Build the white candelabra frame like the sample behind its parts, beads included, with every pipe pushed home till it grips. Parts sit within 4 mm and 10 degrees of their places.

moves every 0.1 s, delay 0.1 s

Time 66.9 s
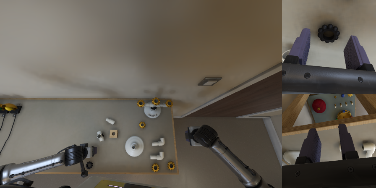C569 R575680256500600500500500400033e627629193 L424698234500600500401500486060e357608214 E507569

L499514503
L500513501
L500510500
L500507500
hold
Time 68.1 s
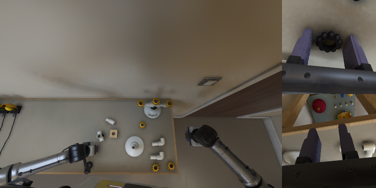C569 R575680256500600500500500400033e627629193 L423705235500600500401500486051e360612213 E507569

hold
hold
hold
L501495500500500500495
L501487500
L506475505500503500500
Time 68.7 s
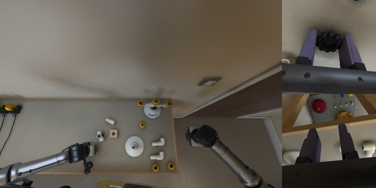C569 R575680256500600500500500400033e627629193 L424704235500600500401500486041e360612213 E507569

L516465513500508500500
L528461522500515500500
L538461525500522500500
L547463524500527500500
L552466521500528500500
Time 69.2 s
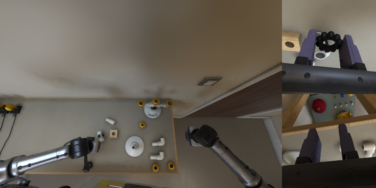C569 R575680256500600500500500400033e627629193 L436685244500600500401500511041e360614219 E507569

L556471516500529500500
L558474511500529500500e551549533
L557478505500527500500e555544534
L552482501500524500500
L551487494500524500500
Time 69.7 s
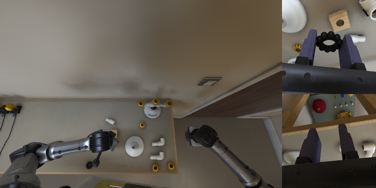C569 R575680256500600500500500400033e627629193 L465672250500600500418500558041e383638233 E507569

L555491487500526500500
L555495482500525500500e559522526
L547501481500520500500e550513525
L532506484500513500500e533506517
L517509489e516503506
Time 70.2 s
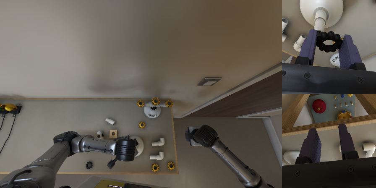C569 R576680256500600500500500400033e627629193 L490669243500600501448499585041e412651247 E507569

L507507495499502499500e504501500
hold
L500501500500500500500
hold
hold
L499502500
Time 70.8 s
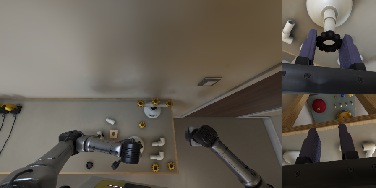C569 R575680256500600500500500400033e627629193 L493671241500600500451500587041e416652248 E507569

L498503500
L498505500
L499506500499500500500
L500506500
L500506500
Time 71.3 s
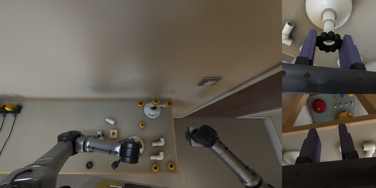C569 R575680256500600500500500400033e627629193 L493673241500600500451500587041e415651248 E507569

L500506500
L500508500
L500512500
L500517500
L500520500
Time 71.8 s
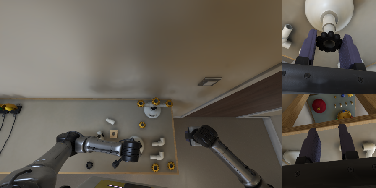C569 R575680256500600500500500400033e627629193 L493677241500600499451500587041e414651247 E507569

L500519500
L500513500
L500507500
hold
hold
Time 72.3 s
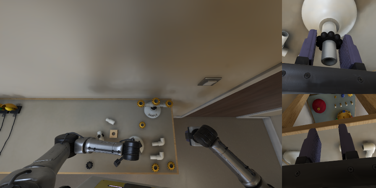C569 R575680256500600500500500400033e627629193 L493685241500600499451500587041e412651245 E507569

L500500500500500500519
hold
hold
hold
hold
hold
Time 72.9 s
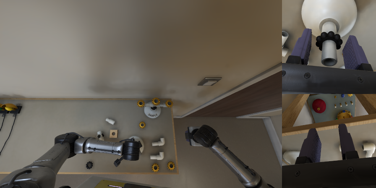C569 R575680256500600500500500400033e627629193 L493685241500600500451500587060e412651245 E507569

L500499500
L500491500
L500482500
L500474501
L497472503
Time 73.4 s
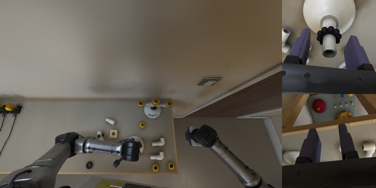C569 R575680256500600500500500400033e627629193 L493680241500600500451500587060e413651246 E507569

L488475509
L476482517
L460492525
L449500528e442468509
L442506526500501501500
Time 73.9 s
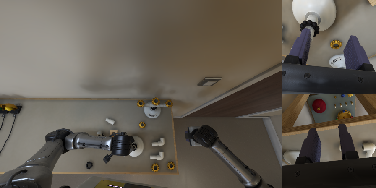C569 R576680256500600500500500400033e627629193 L481671249500600499451500587060e405647249 E507569

L440510521
L438514510500501500500
L437515501
L439516489501501500500
L443517479501502500500
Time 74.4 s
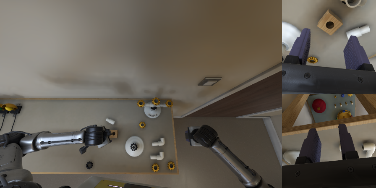C569 R575680256500600500500500400033e627629193 L449677255500600500452500588060e372623245 E507569

L449517467
L455516458500501500500
L462515451500501500500
L468515446
L475515443500501500500
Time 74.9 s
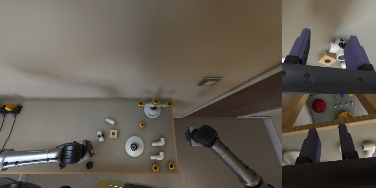C569 R575680256500600500500500400033e627629193 L425685235500600500454499589060e355601231 E507569

L481514443
L488514453
L494512469
L498509484
L499505493
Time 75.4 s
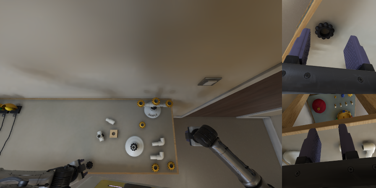C569 R575680256500600500500500400033e627629193 L418692212500600501455499589060e353598223 E507569

hold
L500501500
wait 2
L504503503
L508507504
L510511505499500500500
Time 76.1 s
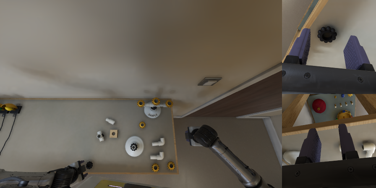C569 R575680256500600500500500400033e627629193 L418694211500600500455499589060e354599222 E507569

L509513505
L507515504e507515503
L505515502
L503514502
L501512501
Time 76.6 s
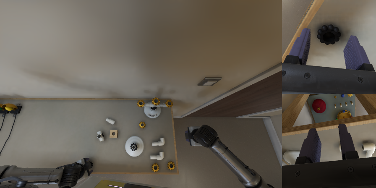C569 R575680256500600500500500400033e627629193 L423701213500600500455500589060e357607223 E507569

L500510500
L499507500
hold
L500501500
hold
